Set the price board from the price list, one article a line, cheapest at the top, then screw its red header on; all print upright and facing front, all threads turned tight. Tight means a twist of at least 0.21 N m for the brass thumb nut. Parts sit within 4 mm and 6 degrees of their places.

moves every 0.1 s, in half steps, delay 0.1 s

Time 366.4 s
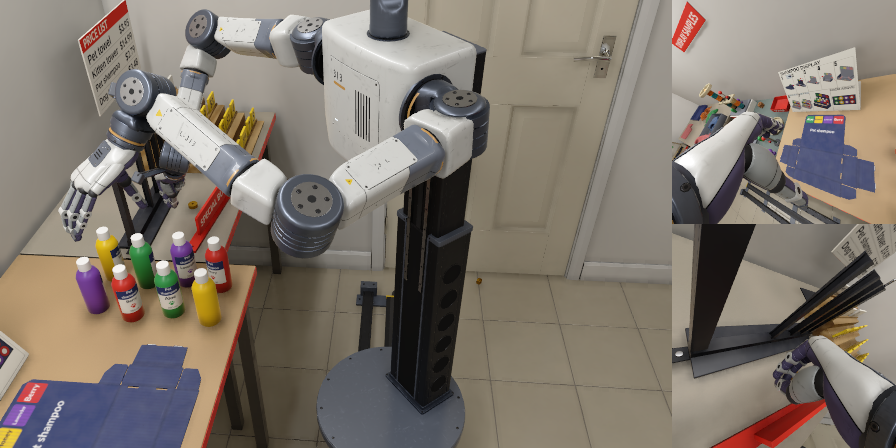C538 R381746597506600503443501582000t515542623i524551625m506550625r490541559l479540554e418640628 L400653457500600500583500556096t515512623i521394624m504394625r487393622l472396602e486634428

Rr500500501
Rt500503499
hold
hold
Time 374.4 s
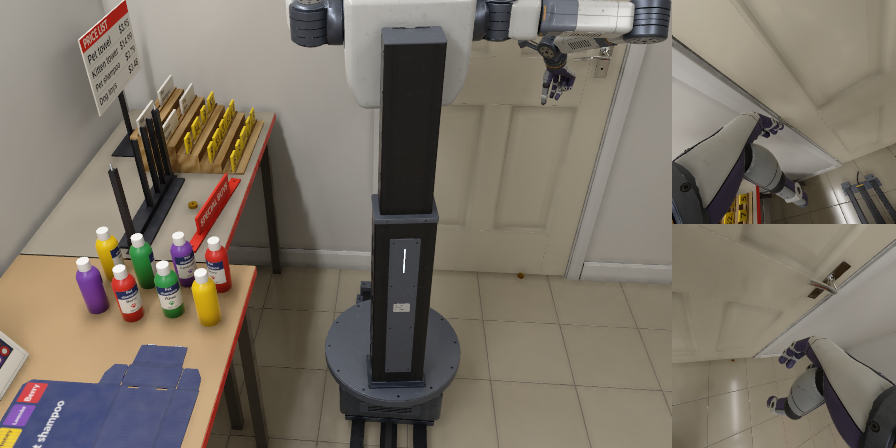C538 R662719688493599493570510571054t515513624i524581625m507582625r490540566l479539559e678630607 L553666724500600500500500400096t515512623i521394624m504394625r487393622l472396602e469628701

B502500478
B502500483
B502500488
B501500493
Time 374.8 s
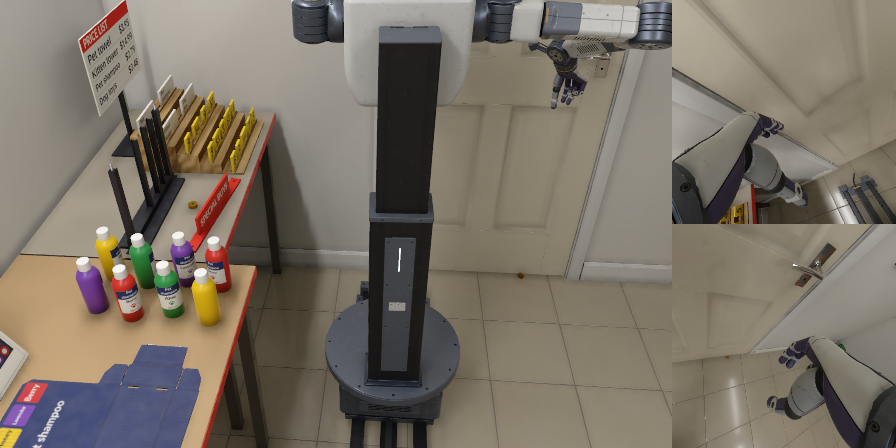C538 R668719681492599493574510566054t515513624i524581625m507582626r490540566l479539559e679630598 L561666723500600500494500400096t515512623i521394624m504394625r487393622l472396602e476628706

hold
hold
hold
hold
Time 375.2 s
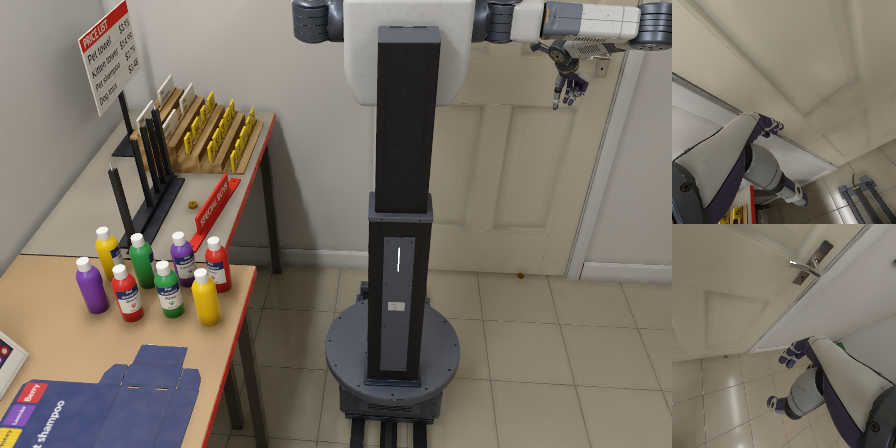C538 R668719680492599493575510566054t515513624i524581625m507582626r490540566l479539559e679630597 L562666723500600500493500400096t515512623i521394624m504394625r487393622l472396602e478628707

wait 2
R500504500 L500504500
R500512500e500512500 L500512500e500512500
R500520500e500522498 L500520500e500520500
R500526500e500530498 L500526500e500528500
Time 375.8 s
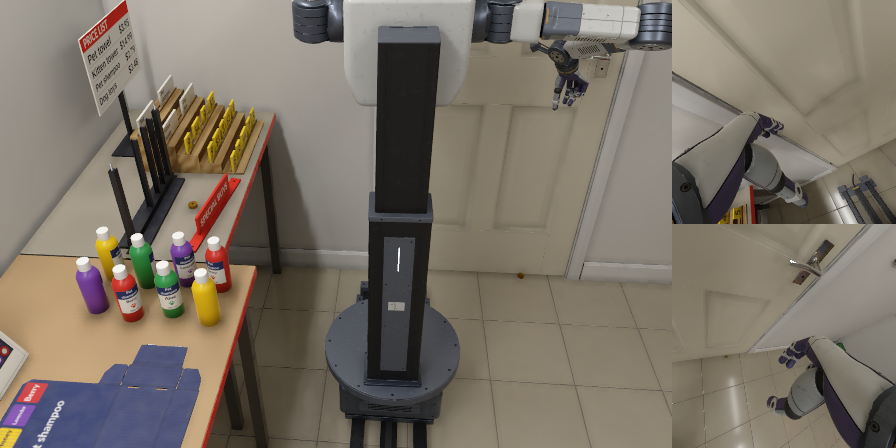C538 R668720680492599493575510566054t515513624i524581625m507582626r490540566l479539559e679631597 L562666723500600500493500400096t515512623i521394624m504394625r487393622l472396602e477628707

R500532500e500532498 L500530500e500532500
R500540500e500538500 L500540500e500540500
R500546500e500542502 L500546500e500544500
R500550500e501542506 L500552500e500548500
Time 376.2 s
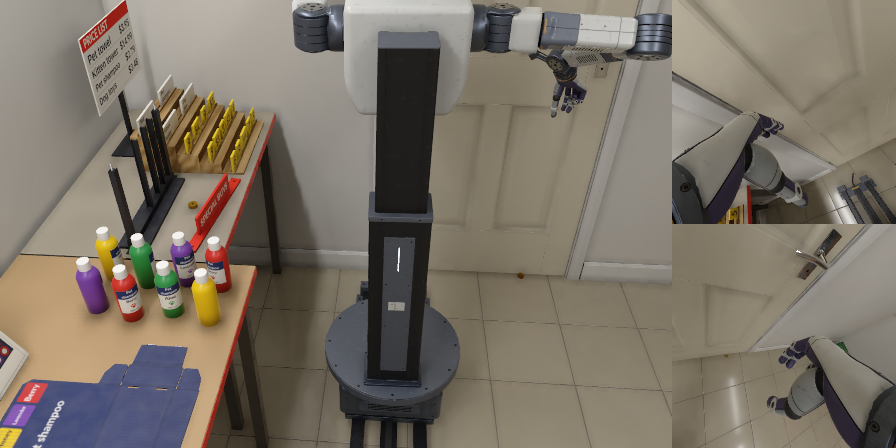C538 R668726680492599493575510566054t515513624i524581625m507582625r490540566l479539559e679637597 L562673723500600500493500400096t515512623i521394624m504394625r487393622l472396602e477635707

R500552500e501542506 L500552500e500548500
R500550500e501544504 L500550500e500548500
R500544500e500546500 L500544502e500544500
R500544500e500546498 L500544500e500544500
